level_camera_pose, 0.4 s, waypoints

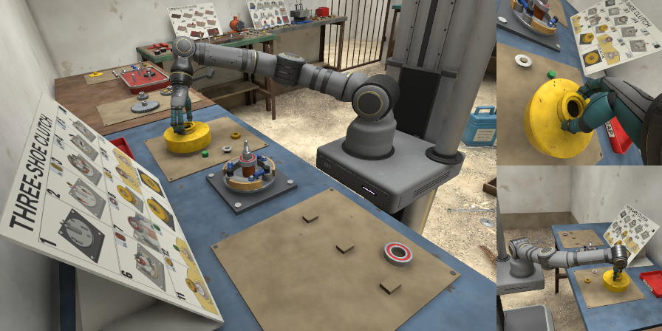R -213 345 774, 0 100 0, -25 0 -97, 50, tips 13 8 105, 21 70 105, 6 70 105. Base. Camera 405, -4 54 84, 100 8 0
R447586443500600500475500403050t500500500i500500500m500500500 B500500500

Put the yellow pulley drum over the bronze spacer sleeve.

R468565418500600500499500400035t502531493i498483498m500484496
